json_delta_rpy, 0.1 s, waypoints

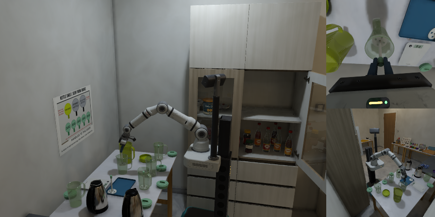R 752 183 225, 28 7 -96, -26 96 -1, 17. Base. Camera -351 2201 1255, 31 -91 -27, -95 -33 -1

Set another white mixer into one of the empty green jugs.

{"arm": {"position": {"x": 1.8, "y": 0.4, "z": -63.7}, "rotation": {"roll": 0.1, "pitch": -0.1, "yaw": 0.1}, "grip": 0.00}}
